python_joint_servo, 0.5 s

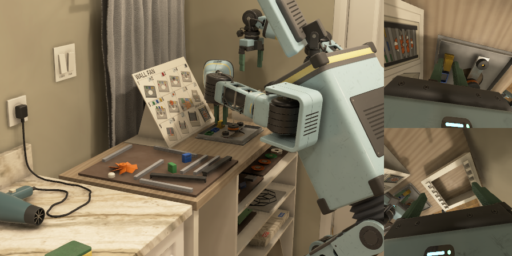R joints 148 26 -102 43 -74 105 -163, 659 -314 214, 0 0 -100, 0 -100 0, 110. L joints 128 -7 -93 49 96 -90 -18, 603 -56 33, 0 0 -100, -96 -28 0, 24. Torso joints 303. Base. Camera -960 1743 706, 66 -69 -28, -72 -69 0
right.servo_j([2.581, 0.456, -1.786, 0.757, -1.293, 1.827, -2.846])
right.gripper.move(0.110)
left.servo_j([2.235, -0.119, -1.623, 0.864, 1.672, -1.571, -0.305])
left.gripper.move(0.024)
torso.move(0.303)
base.move(0.000, 0.000, 0.000)

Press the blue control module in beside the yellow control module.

right.servo_j([2.579, 0.458, -1.786, 0.761, -1.293, 1.825, -2.844])
left.servo_j([2.311, 0.121, -1.585, 1.218, 1.723, -1.625, -0.022])
left.gripper.move(0.044)
torso.move(0.304)
